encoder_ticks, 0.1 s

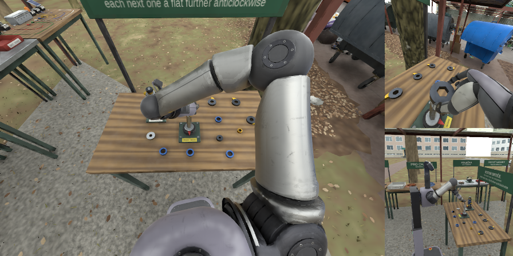R joints 131 11 52 110 92 95 15, 483 -68 225, 59 -10 -80, -16 -99 0, 33, tips 13 8 105, 13 70 105, 5 38 53, -9 36 47. Torso joints 818. Base. Head -11 57. Camera 120 -15 628, 54 -10 -84, -19 -98 0
3536,2168,2643,3299,3096,3129,2222,33,13,8,105,13,70,105,5,38,53,-9,36,47,818,0,0,2048,1923,2692

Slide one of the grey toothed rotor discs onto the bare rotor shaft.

3513,2162,2624,3265,3072,3112,2205,18,15,26,103,14,52,103,5,37,54,-9,35,48,818,0,0,2048,1922,2691
